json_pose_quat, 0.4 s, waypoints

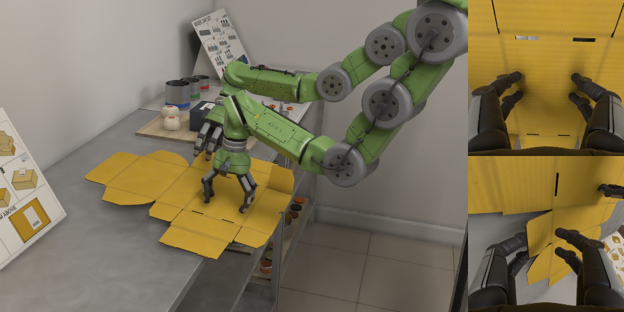R 668 -141 51, 19 55 -81, -13 83 54, 30, tips 18 -24 147, 18 22 146, -18 23 146, -18 -24 146. L 534 45 20, 10 0 -100, 100 1 10, 79, tips 18 48 146, 18 -47 147, -18 -48 147, -18 49 146. Base. Camera 115 1332 720, 28 -88 -39, -95 -31 3
{"right": {"position": [0.668, -0.141, 0.051], "rotation": [0.108, -0.034, 0.952, 0.286], "gripper": 0.030, "thumb": [0.018, -0.024, 0.147], "index": [0.018, 0.022, 0.146], "middle": [-0.018, 0.023, 0.146], "ring": [-0.018, -0.024, 0.146]}, "left": {"position": [0.534, 0.045, 0.020], "rotation": [0.036, 0.704, 0.708, 0.034], "gripper": 0.079, "thumb": [0.018, 0.048, 0.146], "index": [0.018, -0.047, 0.147], "middle": [-0.018, -0.048, 0.147], "ring": [-0.018, 0.049, 0.146]}, "base": [0.000, 0.000, 0.000]}

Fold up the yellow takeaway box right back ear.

{"right": {"position": [0.671, -0.084, 0.073], "rotation": [0.108, -0.027, 0.967, 0.230], "gripper": 0.029, "thumb": [0.019, -0.023, 0.147], "index": [0.018, 0.023, 0.146], "middle": [-0.018, 0.023, 0.147], "ring": [-0.018, -0.023, 0.147]}, "left": {"position": [0.537, 0.046, 0.001], "rotation": [0.000, 0.708, 0.707, 0.001], "gripper": 0.068, "thumb": [0.018, 0.048, 0.147], "index": [0.018, -0.039, 0.148], "middle": [-0.018, -0.051, 0.146], "ring": [-0.018, 0.045, 0.146]}}
